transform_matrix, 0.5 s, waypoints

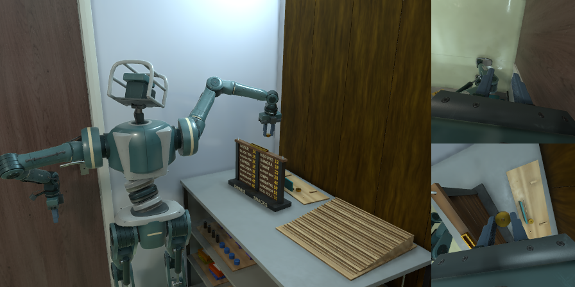R 148 -690 307, 18 -2 -98, -3 -100 1, 29. L 168 412 7, 1 1 -100, 100 -1 1, 36. Base. Camera -1613 217 918, 90 -31 -32, -33 -94 -1
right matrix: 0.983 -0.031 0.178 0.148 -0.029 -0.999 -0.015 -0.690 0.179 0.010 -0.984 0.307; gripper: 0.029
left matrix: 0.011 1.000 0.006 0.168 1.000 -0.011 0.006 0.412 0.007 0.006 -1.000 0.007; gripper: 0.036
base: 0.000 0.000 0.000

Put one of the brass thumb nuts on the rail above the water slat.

right matrix: 0.829 0.539 0.148 0.185 0.531 -0.842 0.091 -0.599 0.173 0.003 -0.985 0.310; gripper: 0.000
left matrix: 0.011 1.000 0.006 0.168 1.000 -0.011 0.006 0.412 0.006 0.006 -1.000 0.007
